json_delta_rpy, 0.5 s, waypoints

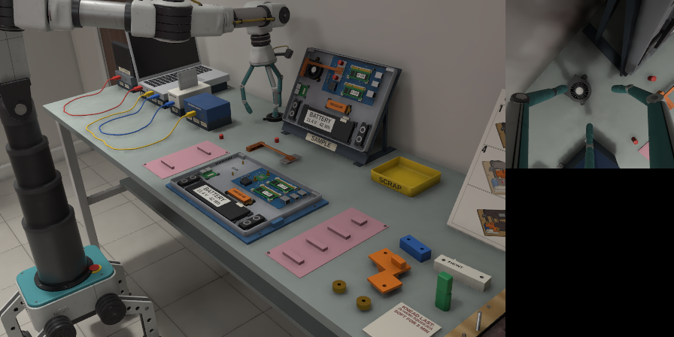R 676 -314 42, -1 -8 -100, -96 -29 4, 100, tips 0 -57 200, 48 28 200, -49 28 200. Base. Camera -231 -1670 680, 46 76 -46, 83 -56 -8

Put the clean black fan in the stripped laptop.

{"arm": {"position": {"x": 21.6, "y": 0.5, "z": -2.1}, "rotation": {"roll": 3.2, "pitch": -0.5, "yaw": -3.9}, "grip": 0.47, "thumb": {"thumb_x": 0.0, "thumb_y": 10.1, "thumb_z": 0.0}, "index": {"index_x": -7.7, "index_y": -4.6, "index_z": 0.0}, "middle": {"middle_x": 8.3, "middle_y": -4.3, "middle_z": 0.0}}, "base": {"forward": 0.0, "left": 0.1, "turn_left": 0.0}}
